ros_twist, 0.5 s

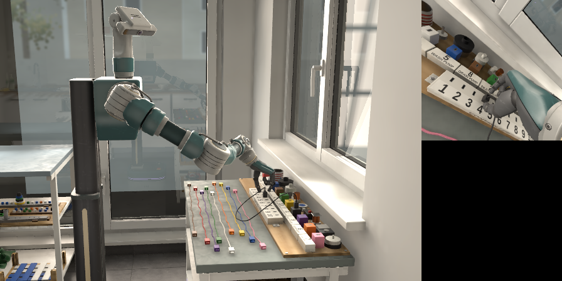R 610 80 873, 5 0 -100, 100 0 5, 15, tips 16 24 125, 15 65 125, 6 44 75, -10 40 66, -22 39 60. Base. Camera 187 -1615 1434, 11 97 -20, 99 -11 1

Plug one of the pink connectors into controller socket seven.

twist: {linear: {x: -0.028, y: 0.039, z: 0.084}, angular: {x: 0.14, y: 0.00, z: 0.00}}
gripper: {position: 0.011}
thumb: {thumb_x: 0.000, thumb_y: 0.000, thumb_z: 0.000}
index: {index_x: 0.000, index_y: 0.000, index_z: 0.000}
middle: {middle_x: 0.000, middle_y: 0.000, middle_z: 0.000}
ring: {ring_x: 0.000, ring_y: 0.000, ring_z: 0.000}
little: {little_x: 0.000, little_y: 0.000, little_z: 0.000}
cmd_vel: {linear: {x: 0.000, y: 0.000}, angular: {z: 0.000}}
